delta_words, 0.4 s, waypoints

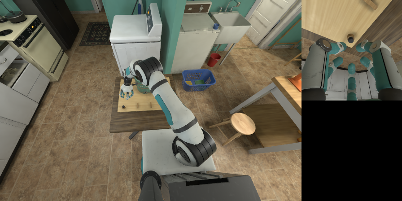R -226 855 549, -22 96 -19, -31 -25 -92, 44, tips 0 -32 147, 27 -9 147, 17 23 146, -17 23 147, -28 -9 147. Base. Camera 1039, 0 86 51, 100 0 0

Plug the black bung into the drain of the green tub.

R left 41 down 73 near 33 tipnear 1 ccw 9 tipleft 3 close 13t500507498i492502497m495492497r505493496l509503497 B500500500
